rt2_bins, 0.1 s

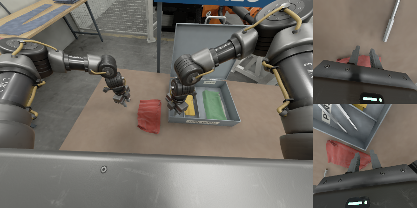R 404 -80 960, -2 5 -100, -80 -61 -1, 30. L 492 214 895, -1 -5 -100, 96 -27 0, 30. Base. Head 2 58. Camera 119 2 1493, 53 2 -85, 4 -100 0

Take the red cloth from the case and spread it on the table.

0 123 132 127 129 130 115 192 120 123 129 126 128 125 192 128 128 128 128 128
